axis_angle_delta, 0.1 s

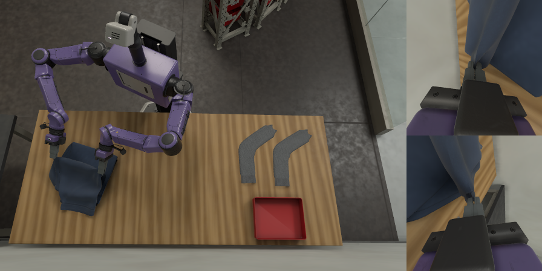R 625 -230 914, 81 12 -57, 56 9 82, 4. L 584 36 916, 81 13 -57, -56 -9 -82, 6. Base. Camera 622 578 2274, -31 -11 -94, -44 90 4

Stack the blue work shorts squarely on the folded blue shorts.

right position: -2.0 -0.3 -1.8; gripper: 0.0
left position: -2.0 -0.3 -1.8; rotation: 0.23 0.88 0.42 0.1; gripper: 0.5
base: 0.0 0.0 0.0
